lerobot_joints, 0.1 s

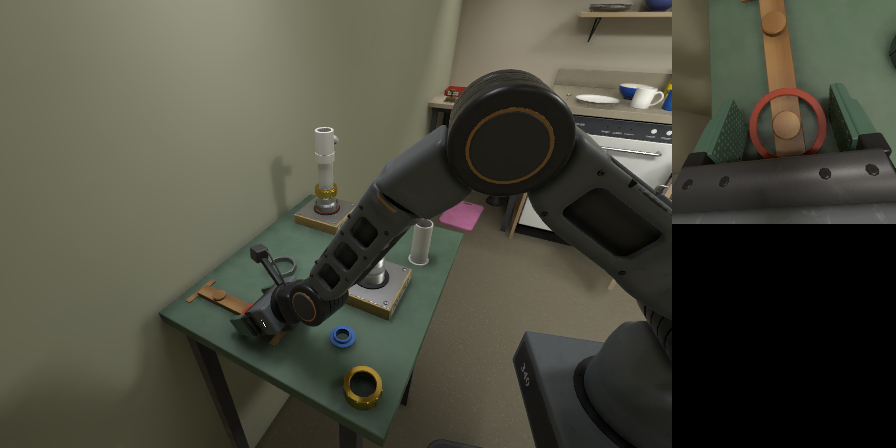R joints 6 48 103 23 -26 166, 655 -91 28, 77 -25 -59, -30 -95 0, 77. Torso joints 520. Camera 404 302 513, 18 -81 -55, -98 -21 -1
{"j1.pos": 5.7, "j2.pos": 48.3, "j3.pos": 102.6, "j4.pos": 22.7, "j5.pos": -25.7, "j6.pos": 166.4, "grip.pos": 82, "t1.pos": 519.7}

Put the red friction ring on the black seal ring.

{"j1.pos": 4.8, "j2.pos": 48.5, "j3.pos": 102.1, "j4.pos": 29.4, "j5.pos": -26.3, "j6.pos": 162.6, "grip.pos": 82, "t1.pos": 519.7}
